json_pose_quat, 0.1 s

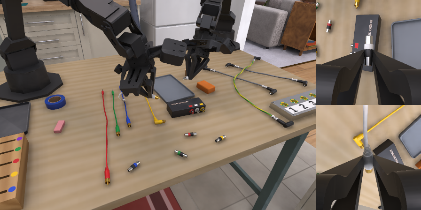R 471 -197 107, -8 38 -92, -71 63 32, 10. L 431 -34 99, 25 -45 -86, -93 14 -34, 9. Camera 871 -412 385, -71 42 -57, 51 86 1
{"right": {"position": [0.471, -0.197, 0.107], "rotation": [0.038, -0.387, 0.901, 0.193], "gripper": 0.010}, "left": {"position": [0.431, -0.034, 0.099], "rotation": [0.045, 0.600, -0.754, 0.264], "gripper": 0.009}}

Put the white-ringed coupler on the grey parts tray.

{"right": {"position": [0.488, -0.214, 0.098], "rotation": [0.078, -0.268, 0.949, 0.145], "gripper": 0.000}, "left": {"position": [0.408, -0.032, 0.096], "rotation": [0.062, 0.596, -0.768, 0.226], "gripper": 0.000}}
